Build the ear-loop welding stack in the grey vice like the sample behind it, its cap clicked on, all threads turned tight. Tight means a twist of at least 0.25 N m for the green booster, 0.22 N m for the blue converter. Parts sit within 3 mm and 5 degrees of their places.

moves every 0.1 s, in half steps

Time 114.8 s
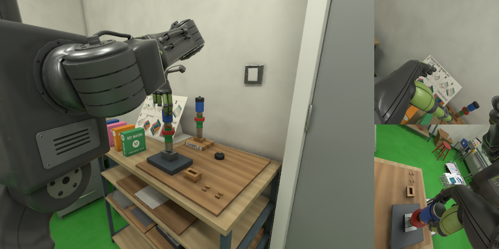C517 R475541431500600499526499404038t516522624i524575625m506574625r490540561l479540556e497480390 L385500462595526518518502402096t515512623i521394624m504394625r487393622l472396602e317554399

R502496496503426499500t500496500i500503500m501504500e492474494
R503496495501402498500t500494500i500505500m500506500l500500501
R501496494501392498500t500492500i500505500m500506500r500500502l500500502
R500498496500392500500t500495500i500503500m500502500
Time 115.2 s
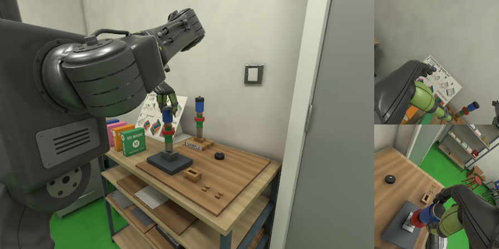C517 R475541431500600500580500440049t515516625i524580625m506580625r490541562l478539556e498473387 L385500462595526518518502402096t515512623i521394624m504394625r487393622l472396602e317554399

R502498496500392500500r500500502
R502498496500392500500r500500502l501500502e536470462
R502498496501392498500r500500502
R501498494501392498500r500500502
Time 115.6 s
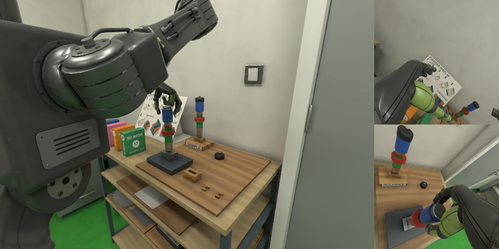C517 R476542430500600500598500518052t515513625i524581625m507580625r490540565l479539559e506468379 L386500461595526518518502402096t515512623i521394624m504394625r487393622l472396602e317554399

R500496496500392500500l500500501
R503496499500390500500
R503498499501390498500e576516430
R504498497501392498500t500505500i500495500m500496500
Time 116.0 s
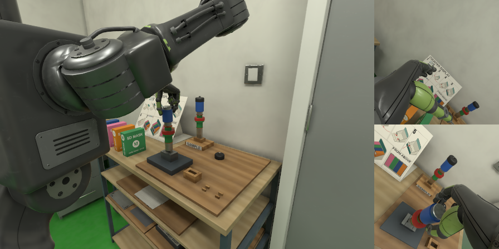C517 R476541430500600500553500585052t515513625i524581625m507580625r490540566l479539560e523469366 L386500461595526518518502402096t515512623i521394624m504394625r487393622l472396602e317554399

R501498498498400499500
R501498498498408499500t500505500i500495500m500496500e542520445
R503498499500420500500t499505500i500495500m500496501
R503498499502434501500i500495500m500496501
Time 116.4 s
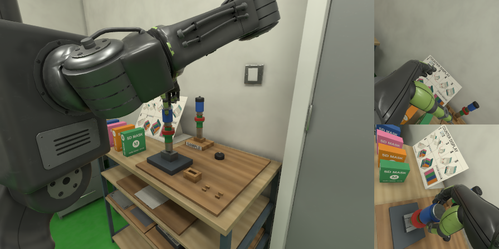C517 R475541430501600499493501600043t516518625i524576625m507576625r490540566l479539560e533474354 L386500461595526518518502402096t515512623i521394624m504394625r487393622l472396602e317554399

R503498499502464501500t500502500i500499500m500499500
R503498499500508500500t501515497i499494499m499494498r500500499l500500499e496486500
R501500498500546500500t502528492i498488497m499488495r500500497l501500497e474462516
R499498497500572500500t502530491i498485497m499486495
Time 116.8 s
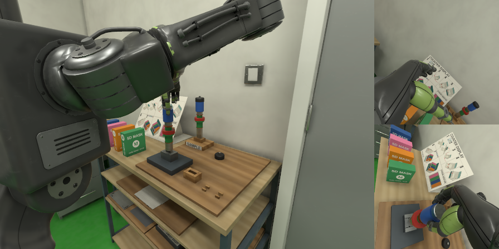C517 R476541431500600500486500599037t515522624i524573625m506574625r490540565l479539558e532472354 L386500461595526518518502402096t515512623i521394624m504394625r487393622l472396602e317554399

R499498497500582500500t502527492m500485495r500500497
R499498497501592503500t502524493m500486496r500500497l501500497e447466554
R502500496501604503500t502521494i499488497m500488496
R502500496500610500500t502518496i499490498m500490498r500500497
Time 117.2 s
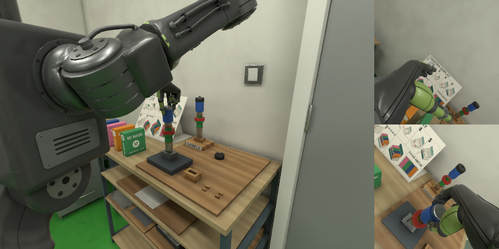C517 R476541430499600500552500585036t515522624i524572625m506574625r490540561l480539555e521465365 L385500462595526518518502402096t515512623i521394624m504394625r487393622l472396602e317554399

R500500496500610500500t502516497i499491498m500491498r500500497l500500498e416486572
R500500496500610500500t502515497i499492499l500500498
R503500495499610502500t502514497i499493499m500492498r500501498l500501498
R502500496501610503500t502513497i499494499m500493498
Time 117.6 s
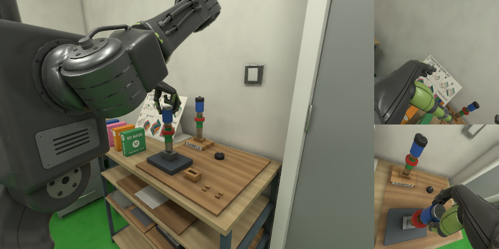C517 R476541430500600500598500519037t515521624i524572626m507574625r491540558l479539553e504464378 L385500462595526518518502402096t515512623i521394624m504394625r487393622l472396602e317554399

R502500496500608500500t501512498r499501499l500501499e447524545
R501500498500608500500r499501499l500501499
R501500498501610503500t502515497
R501500498501610503500t502516497i499493499r500501499l500501499
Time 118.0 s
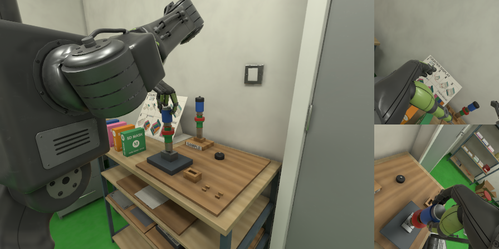C517 R475541431500600500581500441037t515520624i524572625m507573625r490542557l479541551e496470387 L385500462595526518518502402096t515512623i521394624m504394625r487393622l472396602e317554399

R503500499501608503500t502513498i499494499e489532522
R503500499502590501500t501505499i500497499m500497499
R501500498500566500500t500499500i500501500m500501500l500499501
R501500498500538500500t500497500i500503500m500503500r500499501
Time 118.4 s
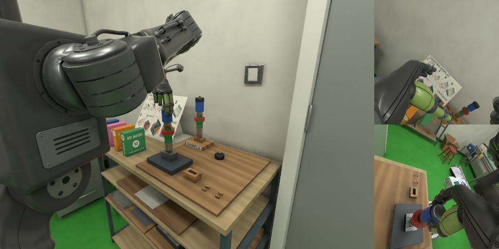C517 R475541431500600499526499404039t515520624i524572625m507574625r490542556l478541551e495476389 L386500461595526518518502402096t515512623i521394624m504394625r487393622l472396602e317554399

R501498498502514501500t500495500i500505500m500505500
Rt500493500i500508500m500507500r500499504l500500502
Rt500495500m500504500r500499504
Ri499503500l501499505
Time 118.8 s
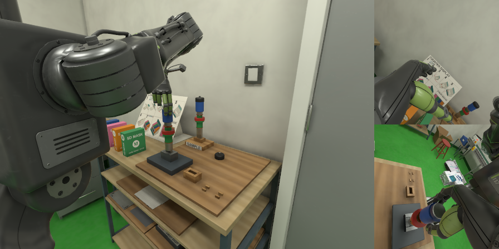C517 R475541431500600500520500402050t515514624i524579625m507580625r490541559l478540553e496476389 L385500461595526518518502402096t515512623i521394624m504394625r487393622l472396602e317554399

R502498496500490500500r500500502l501499503
R502498496500470500500r500500502
R502498496500444500500m499500500r500500502l500500502
R500498496501416498500t500501500r500500502
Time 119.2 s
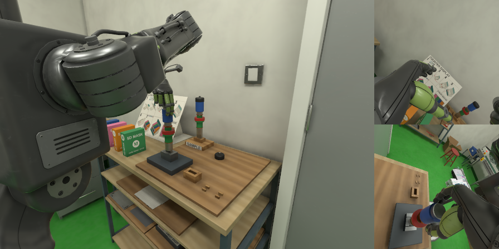C517 R476541431500600500542500409053t515513624i523581625m507581625r490540562l479540557e495475389 L386500462595526518518502402096t515512623i521394624m504394625r487393622l472396602e317554399

R500498496501398498500r500500502
R500498496500392500500r500500502l500500502e509464478
R501498494500392500500r500500502
R503498495500392500500r500500502
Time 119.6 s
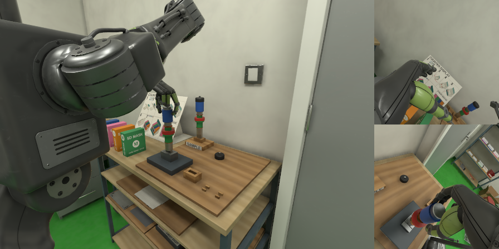C517 R475542430500600500594500466052t515513624i523581625m506581625r490540565l478539559e498468384 L385500461595525518518502402096t515512623i521394624m504394625r487393622l472396602e317554399

R502498496500392500500
R502498496501392498500
R502498496501392498500e559484448
R501498498501392498500
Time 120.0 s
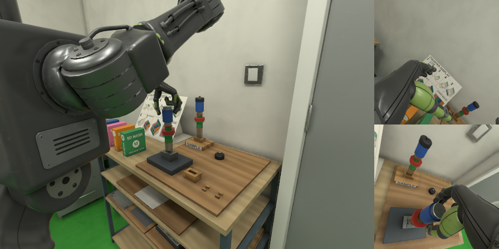C517 R476542430500600500589500545052t515513624i523581625m506581625r490540566l478539559e509463374 L386500461595526518518502402096t515512623i521394624m504394625r487393622l472396602e317554399

R501498498501392498500
R503496499498392499500
R503496499498394499500t500505500i500495500m500495500e573528429
R503498499500402500500e558526437
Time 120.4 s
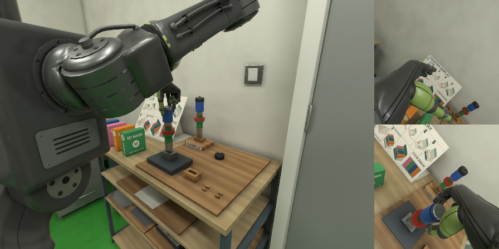C517 R475541430500600499528501596051t515514624i523580625m506580625r490540566l478539559e526467360 L386500461595526518518502402096t515512623i521394624m504394625r487393622l472396602e317554399

R503498499502412501500t500505500i500495500m500495500e541520449
R503496499502426501500t500504500i500495500m500495500
R503496499500440500500t500504500i500495500m500495500
R503498499500480500500t500502500i500499500m500499500
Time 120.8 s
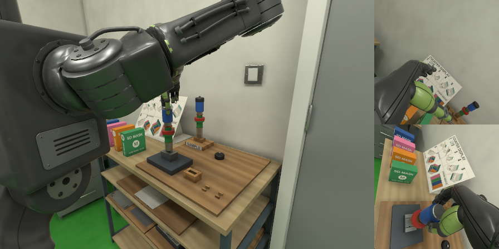C517 R476541430500600500471500596040t515519625i523574626m506574625r490540566l478539559e533472352 L386500461595526518518502402096t515512623i521394624m504394625r487393622l472396602e317554399

R501500498500526500500t501517496i500493498m500494498r500500498l501500499
R500500496500562500500t502531491i499487497m500487496r500500497l501500497e486494524
R499500497500582500500t504532490i498485496m500485495e480500541
R501500498502594501500i498483496m500484495r500500497
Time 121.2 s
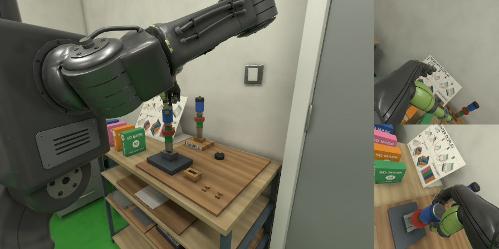C517 R476541430500600499508501600036t514522624i524573625m506573625r490540564l479540557e530471357 L385500461595526518518502402096t515512623i521394624m504394625r487393622l472396602e317554399

R501500498501604503500t504527492i498484496m500485495r500500497l500500498
R499500497499608502500t503524493i498486497m500486496l500500498e424472574
R499500497500610500500t503521495i498489498m500489497r500500497l501501498
R500500496500612500500t503518496i498490499m500491498r500500497l501501498
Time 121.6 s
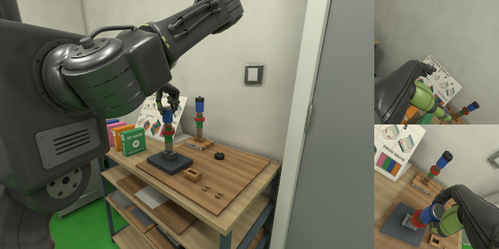C517 R476541430499600500570500572036t514522624i524572625m506573625r490540561l479540555e515466371 L385500461595526518518502402096t515512623i521394624m504394625r487393622l472396602e317554399

R500502496499610502500t503516497i499492499m500492498l500501498
R500502496497610501500t503514497m500493498r500501497l500500498e427502553
R500502496497610501500t503512498i499493499l500500498
R501500498499612502500t503511498i499494499m500494499l500501498
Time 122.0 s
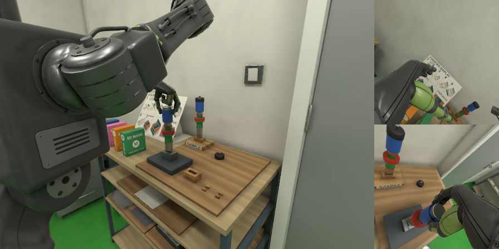C517 R476541430500600500599500487037t515521624i524573626m506573625r491541557l479541552e501467383 L385500461595526518518502402096t515512623i521394624m504394625r487393622l472396602e317554399

R501500498499610502500t502511498r499501499e461530534
R501500498499610502500t502512498
R501500498501610503500r499502499
R501500498501600503500t501507499i499496499m500497499r500501500
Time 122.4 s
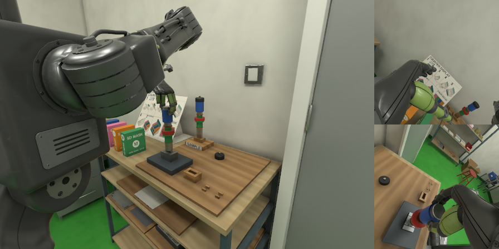C517 R475541431500600500558500418037t515521624i524573626m506573625r490542556l478542551e495474389 L385500462595526518518502402096t515512623i521394624m504394625r487393622l472396602e317554399

R503500499502578501500t500501500i500499500m500499500r501499500
R501500498500550500500t500498500i500502500m500502500
R501500498500524500500t500496500i500504500m500504500r500499500
Rt501493500i500508500m500508500r500499502l500499501
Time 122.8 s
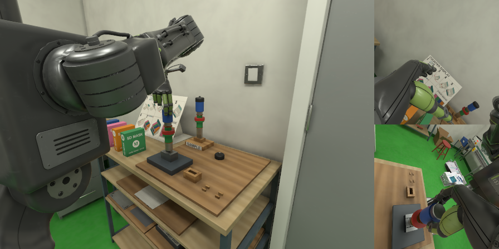C517 R476541431501600499521499402040t515519625i524574626m506574625r491541556l478542551e496478390 L386500461595526518518502402096t515512623i521394624m504394625r487393622l472396602e317554399

R501498498502500501500r500499506l500498504
Rt500497500i500504500m500503500r500500505l500499503
R502498496502496501500r500500503l501499505
R502498496500478500500r500500502l500500503
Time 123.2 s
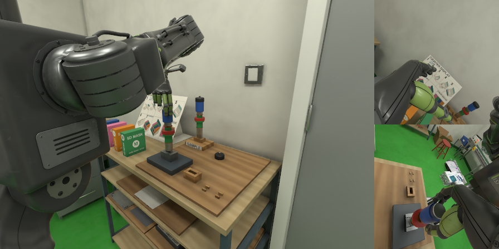C517 R475541431500600500521500402053t515513625i524581626m507581625r491540561l478540555e497478389 L385500462595526518518502402096t515512623i521394624m504394625r487393622l472396602e317554399

R500498496500456500500i499499500r500499503l500500503e487486500
R500498496500428500500l500500502
R500498496500404500500
R500498496500392500500r499501502l501499502
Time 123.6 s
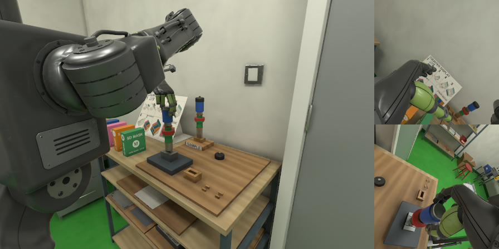C517 R475542431500600500566500425052t515513625i523580626m506581625r491539564l478540558e496474388 L385500462595526518518502402096t515512623i521394624m504394625r487393622l472396602e317554399

R501498494501390498500l500500501
R501498494501392498500l500500501e526466470
R502498496500392500500
R502498496498392499500
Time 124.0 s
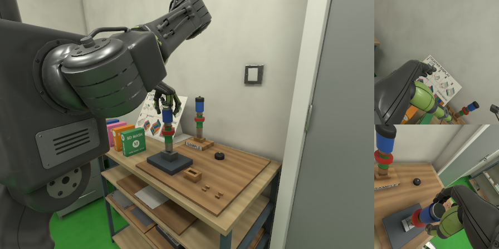C517 R476542430500600500600500498052t515513625i523580626m506581625r490540566l478540559e502467381 L385500461595526518518502402096t515512623i521394624m504394625r487393622l472396602e317554399

R502498496501392498500
R501496498501392498500e564490442
R501496498500392500500
R502496496500392500500
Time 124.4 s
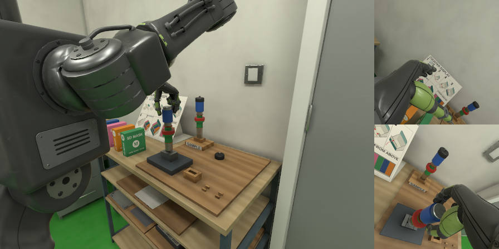C517 R475542430500600500570500572052t515513625i523580626m506581625r490540566l478540559e516465369 L385500461595526518518502402096t515512623i521394624m504394625r487393622l472396602e317554399

R504498497501392498500t500505500i500495500m500495500
R503498499501400498500e563528435
R503498499500408500500t500505500i500495500m500495500e542516445
R503498499500418500500t500504500i500494500m500495500
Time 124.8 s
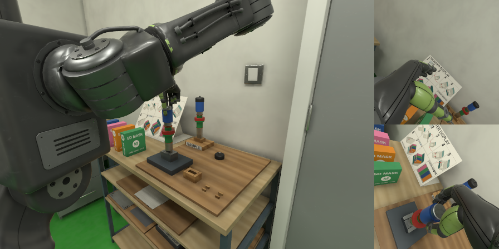C517 R475541430500600500500500600043t515518625i523575626m506576625r490540566l478540559e530470356 L386500461595526518518502402096t515512623i521394624m504394625r487393622l472396602e317554399

R503498499500432500500t500504500m500495500
R503498499500464500500t500501500i500499500m500499500
R501500498500510500500t500512497i500494498m500495498r500500499l501500499
R501500498500548500500t501526493i499488497m500490496r500500497l501500497
